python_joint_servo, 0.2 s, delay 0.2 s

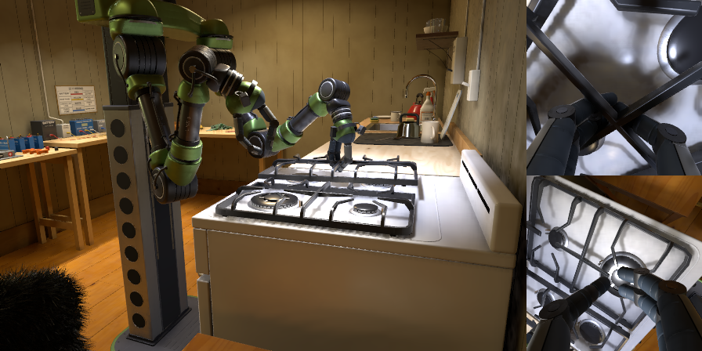R joints 28 20 138 47 -107 156, 501 -318 1073, 31 9 -95, -81 -49 -32, 8, tips 0 -13 145, 12 12 146, -12 12 146. L joints -18 33 95 13 -100 159, 612 30 959, -11 11 -99, 70 -70 -16, 0, tips 0 6 142, 12 -5 144, -12 -2 144. Torso joints 559. Base. Camera 845 -1132 1205, -38 90 -22, 92 38 -3
right.servo_j([0.485, 0.342, 2.416, 0.820, -1.869, 2.721])
right.gripper.move(0.008)
right.move_thumb(0.000, -0.013, 0.145)
right.move_index(0.012, 0.012, 0.146)
right.move_middle(-0.012, 0.012, 0.146)
left.servo_j([-0.320, 0.581, 1.664, 0.235, -1.746, 2.775])
left.gripper.move(0.000)
left.move_thumb(0.000, 0.006, 0.142)
left.move_index(0.012, -0.005, 0.144)
left.move_middle(-0.012, -0.002, 0.144)
torso.move(0.559)
base.move(0.000, 0.000, 0.000)

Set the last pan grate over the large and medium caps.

right.servo_j([0.487, 0.339, 2.419, 0.822, -1.869, 2.721])
right.gripper.move(0.009)
right.move_thumb(0.000, -0.014, 0.145)
right.move_index(0.012, 0.013, 0.147)
right.move_middle(-0.012, 0.011, 0.146)
left.servo_j([-0.323, 0.566, 1.635, 0.244, -1.725, 2.742])
left.move_thumb(0.000, -0.016, 0.129)
left.move_index(0.012, 0.012, 0.136)
left.move_middle(-0.012, 0.016, 0.134)
